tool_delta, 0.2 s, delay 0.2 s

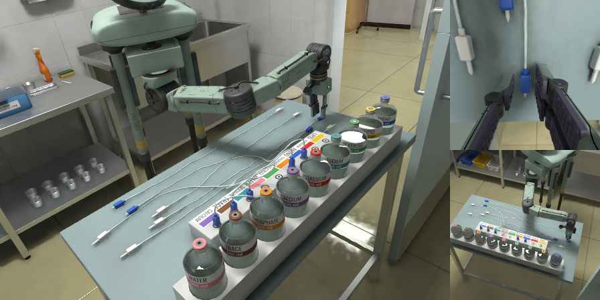R 311 625 1209, 6 100 5, -67 0 74, 26. Base. Camera 666, -6 53 84, 99 12 0

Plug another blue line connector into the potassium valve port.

R500500520500500500500
